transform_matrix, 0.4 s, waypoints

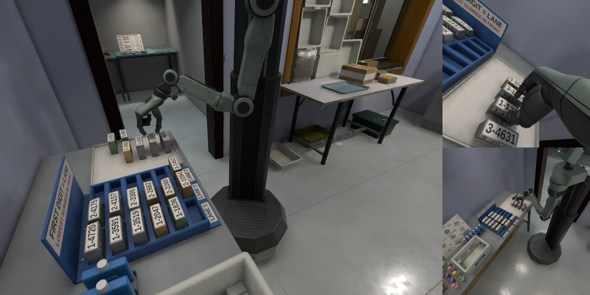R 226 -469 126, 3 -3 -100, 52 -85 4, 22, tips 20 27 149, 20 84 150, 8 52 89, -13 48 80. Base. Camera 1047 -25 587, -84 -12 -54, -13 99 -1
matrix: 0.853 0.521 0.025 0.226 0.522 -0.853 -0.027 -0.469 0.008 0.036 -0.999 0.126; gripper: 0.022; thumb: 0.020 0.027 0.149; index: 0.020 0.084 0.150; middle: 0.008 0.052 0.089; ring: -0.013 0.048 0.080
base: 0.000 0.000 0.000

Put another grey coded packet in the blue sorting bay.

matrix: 0.857 0.515 0.017 0.221 0.515 -0.857 -0.029 -0.472 0.000 0.034 -0.999 0.111; thumb: 0.019 0.027 0.149; index: 0.019 0.084 0.150
